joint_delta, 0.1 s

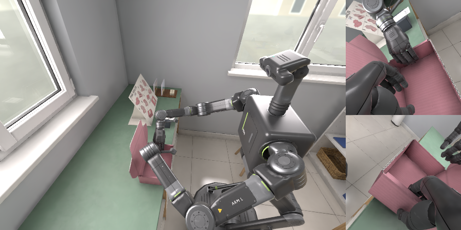R joints 52 26 -47 67 86 -80 -74, 514 -125 779, 0 5 -100, -12 99 5, 4, tips 15 44 122, 20 63 124, 4 62 123, -13 62 120, -28 62 109. L joints 62 26 -55 84 79 -72 -32, 520 48 877, 0 0 -100, -23 97 0, 34, tips 15 -22 124, 21 -71 125, 4 -71 125, -12 -72 122, -28 -72 109. Torso joints 276. Base. Camera 378 580 1611, 8 -79 -61, -99 -13 3

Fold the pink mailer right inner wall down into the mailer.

R512509510459512482459496t501522489i500486495m501495498r500498499l500500500 L512470496447514494449487t500492500i500504500m500505500r500505500l500505500 B500500500
